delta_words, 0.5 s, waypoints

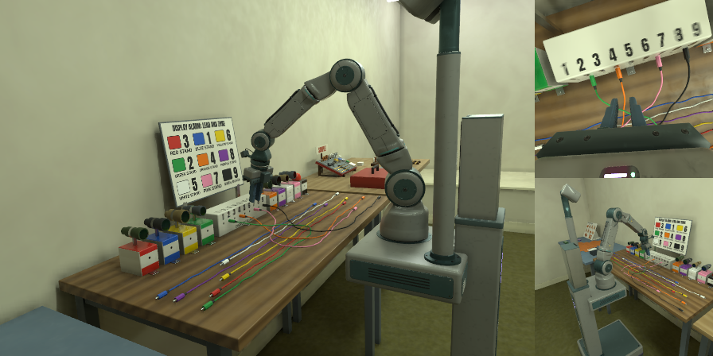R -63 318 1345, -19 97 17, 67 0 74, 20. Base. Camera 440, -1 18 98, 100 5 0

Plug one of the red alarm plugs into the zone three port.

R right 159 down 3 away 123 cw 35 tipright 1 B500500500
